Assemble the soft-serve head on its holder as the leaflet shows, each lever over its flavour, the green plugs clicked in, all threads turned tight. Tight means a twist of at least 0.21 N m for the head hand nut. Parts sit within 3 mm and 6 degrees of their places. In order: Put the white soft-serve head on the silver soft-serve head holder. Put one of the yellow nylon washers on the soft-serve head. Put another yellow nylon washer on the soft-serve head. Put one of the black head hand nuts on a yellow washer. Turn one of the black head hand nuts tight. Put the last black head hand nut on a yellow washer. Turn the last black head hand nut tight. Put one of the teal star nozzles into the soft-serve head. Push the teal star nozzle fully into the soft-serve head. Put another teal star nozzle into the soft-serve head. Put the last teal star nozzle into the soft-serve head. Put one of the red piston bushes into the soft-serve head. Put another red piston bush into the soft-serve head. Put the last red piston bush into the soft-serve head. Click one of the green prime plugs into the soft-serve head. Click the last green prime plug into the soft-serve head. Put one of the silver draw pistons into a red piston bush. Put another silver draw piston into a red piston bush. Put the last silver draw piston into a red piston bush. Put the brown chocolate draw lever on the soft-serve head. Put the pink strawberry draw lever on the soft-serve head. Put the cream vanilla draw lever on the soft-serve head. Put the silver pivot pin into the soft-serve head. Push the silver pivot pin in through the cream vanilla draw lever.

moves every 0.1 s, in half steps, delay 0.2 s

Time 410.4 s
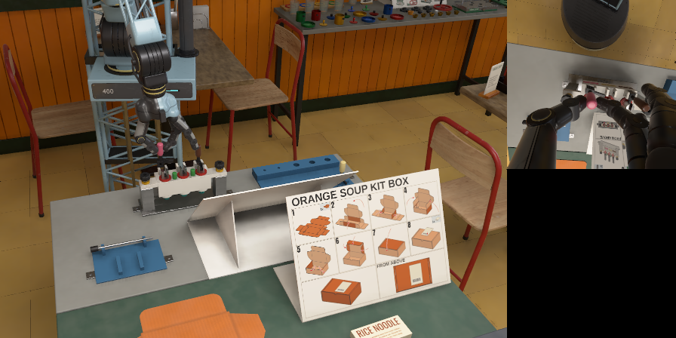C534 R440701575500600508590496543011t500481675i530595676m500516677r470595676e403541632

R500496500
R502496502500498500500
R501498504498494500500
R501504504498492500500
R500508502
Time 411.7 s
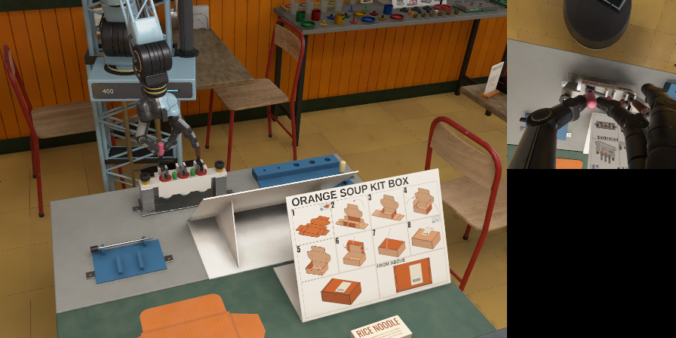C534 R441701576500600507588496547011t500481675i530595676m500516677r470595676e403541633

hold
R500498500
R500496500500508502500
R498496500501518504500m500485495
R498498500501524504500
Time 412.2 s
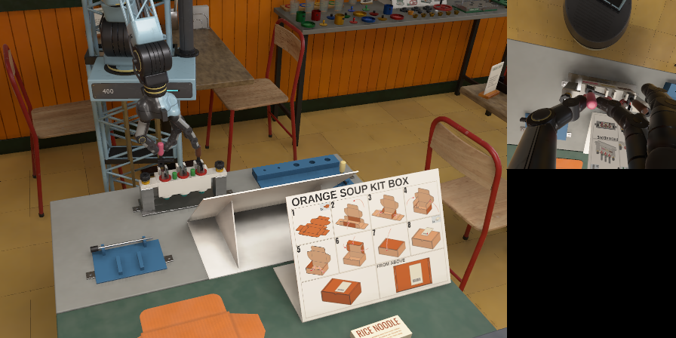C534 R441701576500600507589497545011t500481675i530595676m500516677r470595676e403541633

R500500498501524504500
R500502498502518502500
R500506500
R500510500
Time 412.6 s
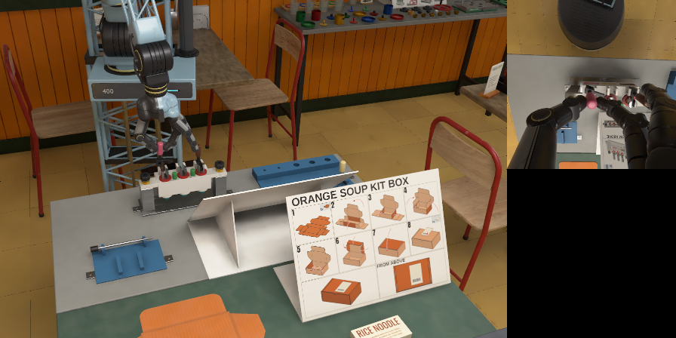C534 R440701576499600508596499529012t500481675i530595676m500516677r470595676e404541633

R500500500
R500498500
hold
hold
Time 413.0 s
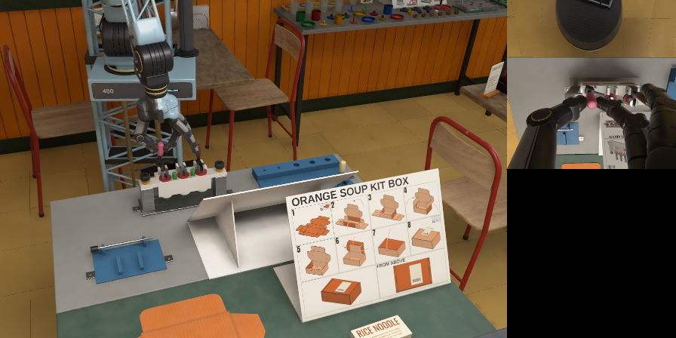C534 R440701576499600508596499529011t500481675i530595676m500516677r470595676e404541632

hold
hold
R500488500500504500500
R500478500500508500500
R500480500498516500500
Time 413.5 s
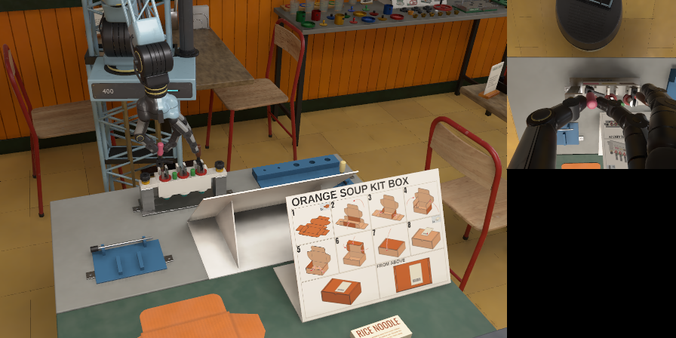C534 R440700576499600509596499528011t500481675i530595676m500516677r470595676e404541633

R498490500496526499500
R498496498496532499500
R498498500496534499500
R498498500496536499500
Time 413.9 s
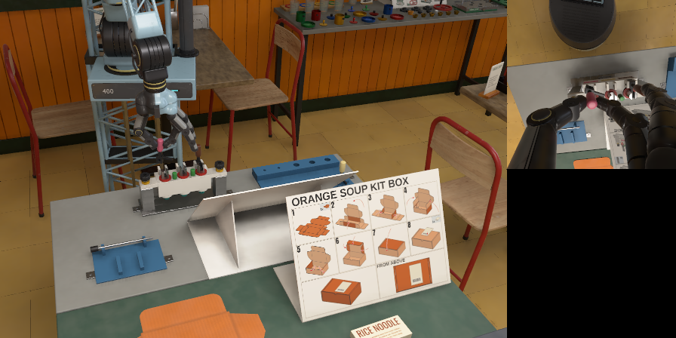C534 R440697575500600506599499511011t500481675i530595676m500516677r470595676e404539637

R498498500496536497500
R498498500496534497500
R500500500498534498500
R500500498498534498500
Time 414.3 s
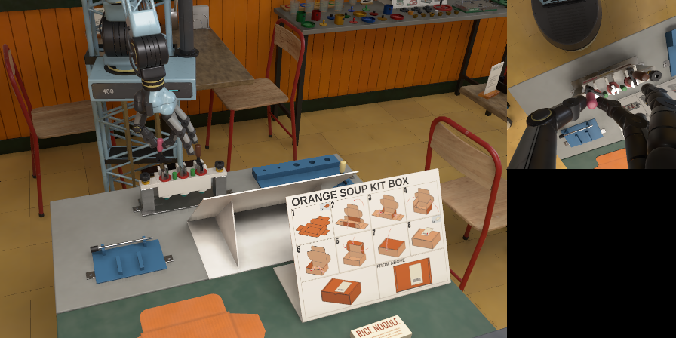C534 R440697575503600503599498484011t500481675i530595676m500516677r470595676e405538640

R498500498498536498500
R498500500496536497500
R498500500496534497500
R498500500499534496500
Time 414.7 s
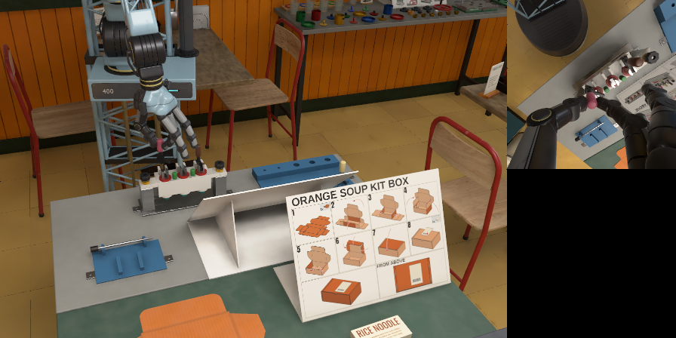C534 R440697575505600500591496459011t500481675i530595676m500516677r470595676e406538641

R500500500499534496500
R500500500499534496500
R500502500499534496500
R498502500499534496500
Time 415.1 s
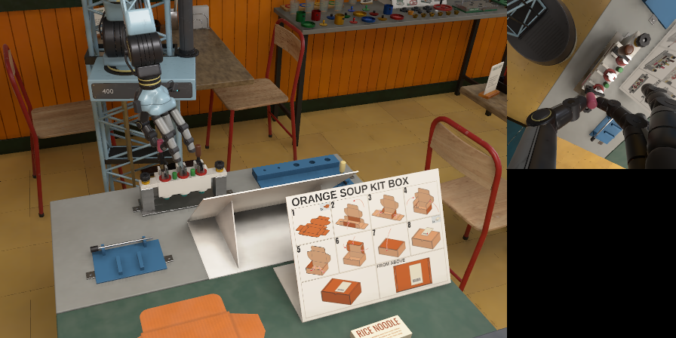C534 R440697575508600497577492437011t500481675i530595676m500516677r470595676e406537643

R498504500499532496500
R498504500501522496500
R500504498500512498500
R500504498500506500500
